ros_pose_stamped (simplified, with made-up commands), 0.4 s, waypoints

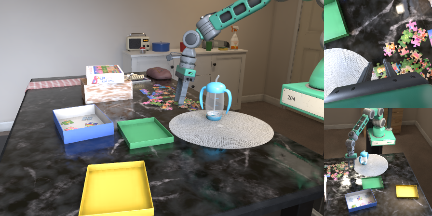R 491 -362 54, 19 -2 -98, -8 -100 0, 37. Camera 961 670 389, -34 -89 -31, -94 35 1
pose: {position: {x: 0.4912, y: -0.3617, z: 0.0537}, orientation: {x: 0.994, y: -0.041, z: 0.097, w: 0.004}}
gripper: {position: 0.0375}

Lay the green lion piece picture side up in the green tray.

pose: {position: {x: 0.6124, y: -0.2701, z: 0.0726}, orientation: {x: 0.989, y: -0.091, z: 0.115, w: 0.011}}
gripper: {position: 0.0337}
